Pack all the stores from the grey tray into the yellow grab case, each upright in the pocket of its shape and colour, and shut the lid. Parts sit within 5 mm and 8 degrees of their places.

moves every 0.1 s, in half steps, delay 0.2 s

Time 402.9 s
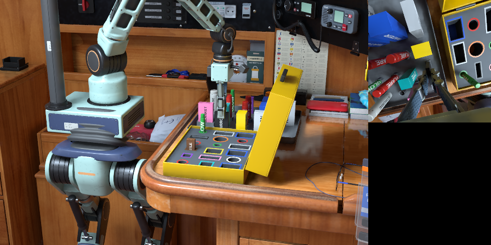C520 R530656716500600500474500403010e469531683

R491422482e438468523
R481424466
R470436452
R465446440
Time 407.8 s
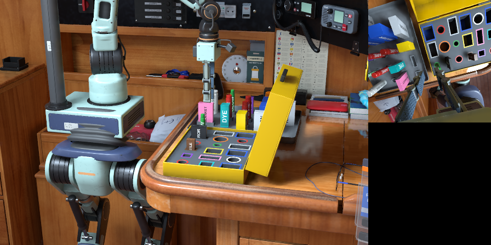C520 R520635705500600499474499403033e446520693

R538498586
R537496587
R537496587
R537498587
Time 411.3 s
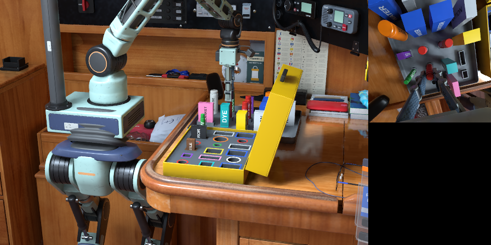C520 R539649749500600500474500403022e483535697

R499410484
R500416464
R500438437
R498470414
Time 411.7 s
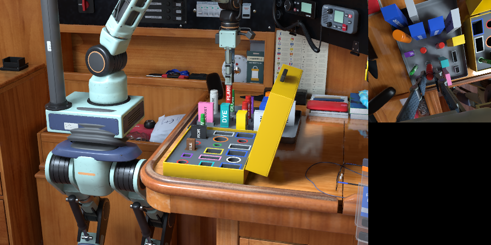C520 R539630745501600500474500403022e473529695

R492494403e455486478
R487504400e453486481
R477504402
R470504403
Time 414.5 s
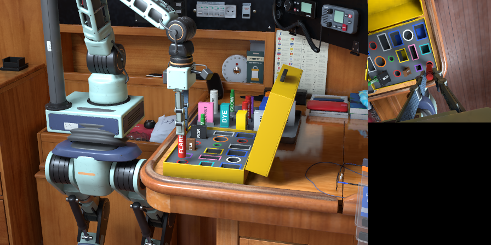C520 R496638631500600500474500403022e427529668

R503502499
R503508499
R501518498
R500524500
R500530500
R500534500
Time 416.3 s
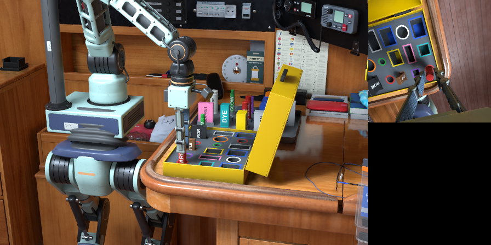C520 R496652631500600500474500403027e429534661

R500466500
R503442504500496500500e494478535
R508424511500486500500
R521422526500476500519
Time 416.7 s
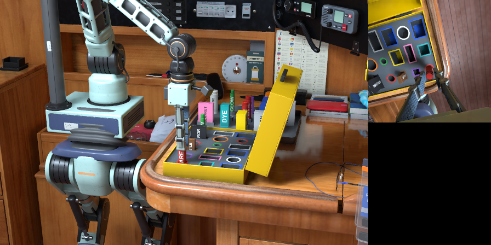C520 R496647631500600500474500403027e428531665

R537436547500468500500
R552456566502464501500
R557478575502464501500
R559494578500464500500
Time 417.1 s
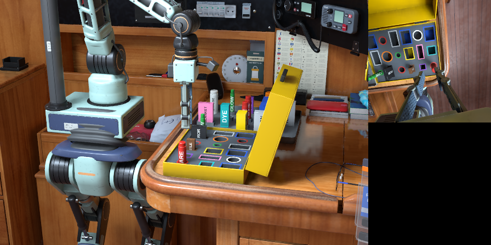C520 R502631638500600499494499400044e429527672

R561502579500464500500
R563504580502464501500
R562504578502464501500
R560504577501466498500
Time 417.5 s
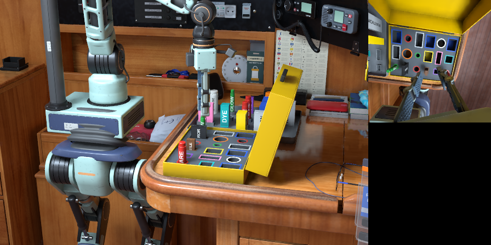C520 R517630657499600500525500403046e437528670

R560506577501464498500
R561506579501464498500
R560504577501466498500
R561502579501464498500
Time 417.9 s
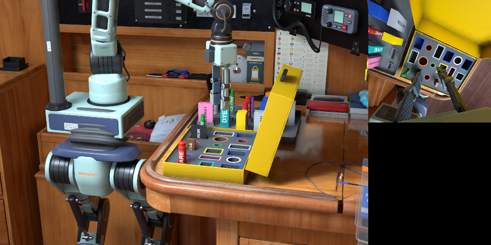C520 R529631672499600500547500412046e449532667

R560504577500464500500
R561504579500464500500
R560504577501466498500
R560504577501464498500
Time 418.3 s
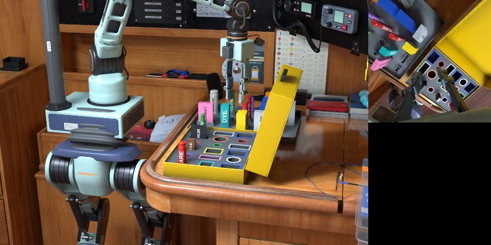C520 R544632692499600499571500430046e465538667

R560504577501464498500
R559504578501466498500
R560506577501466498500
R558510571501466498500
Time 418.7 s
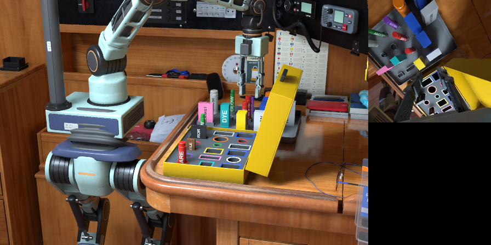C520 R556633707500600500586500449046e482545671

R553516569501468498500
R535524546501478498500
R518534522501490498500
R504536504
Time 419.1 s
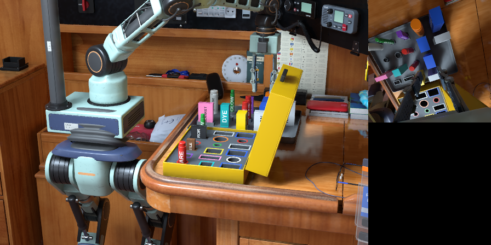C520 R568636722500600500596500471046e495554678

R500528500e503502499
R500514500
hold
hold
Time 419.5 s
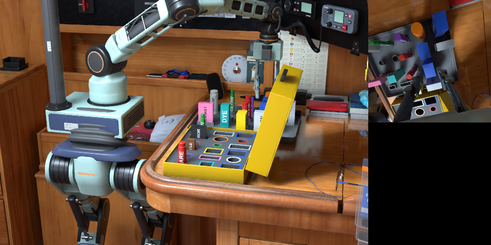C520 R570643723500600500596500474046e497555678

hold
hold
R497514496
R496528496
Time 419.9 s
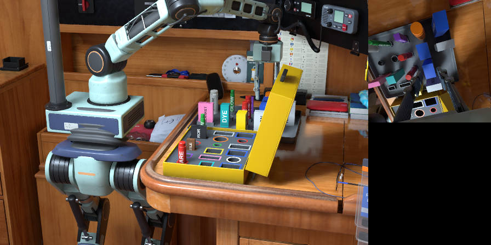C520 R570643723500600500596500474046e497555678

R497532496
R500532500
R500528500
R500522500
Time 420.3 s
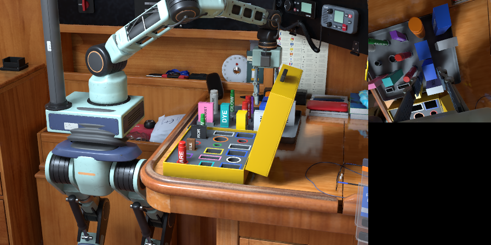C520 R569649723500600500596500474046e498558677

hold
hold
R500500500
R500500500500500500485
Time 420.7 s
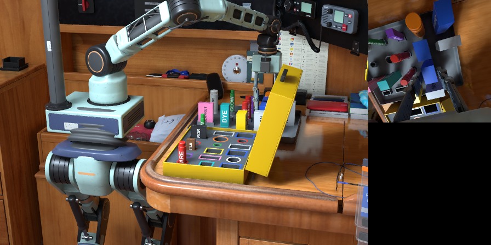C520 R569652723500600500596500474046e498559676

hold
hold
hold
hold
hold
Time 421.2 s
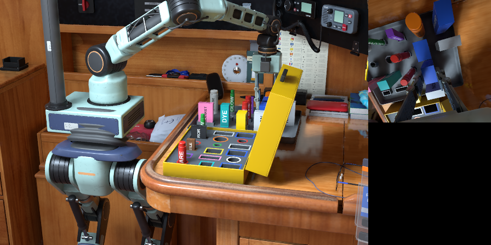C520 R569652723500600500596500474036e498559676

R500488500
R500466500
R500444500500504500500
R500434500500514500500
R500434500500524500500
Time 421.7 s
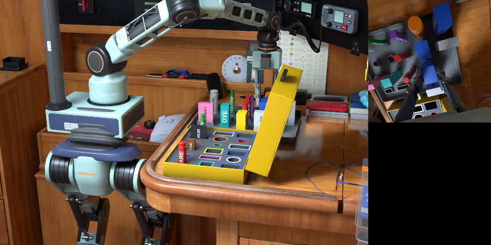C520 R569644723500600500596500471036e497556677

R498442499500530500500
R497452496499532502500
R495454491499536502500
R489458486500536500500
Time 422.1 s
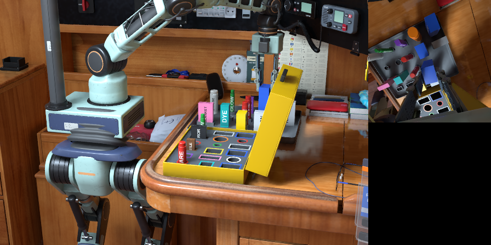C520 R569631722500600500586500450036e493550680

R484464479500534500500
R479472470500536500500
R477482466500536500500
R474490463500536500500
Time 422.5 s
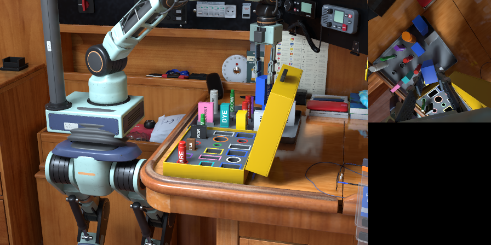C520 R566625718500600500572500431036e487545679

R472498462499534502500
R474504463499534502500
R475506461500536500500
R475504461500536500500
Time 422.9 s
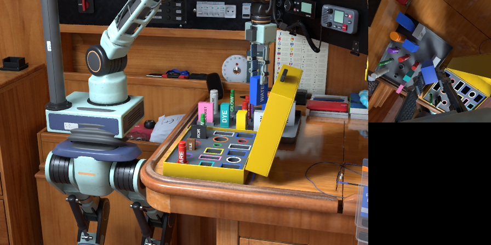C520 R560624710500600500551500414036e480540677

R475504461500534500500e465478503
R476506459499534502500
R478506458499536502500
R479508456498536499500
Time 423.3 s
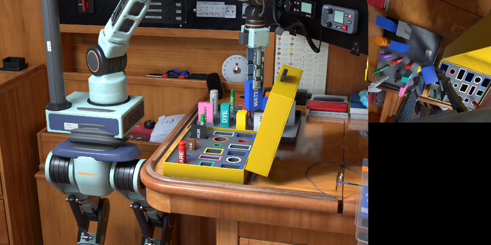C520 R554626700499600500523500403036e472536677

R480508459498534499500
R483506458500534500500
R485510457500536500500
R486514460500534500500
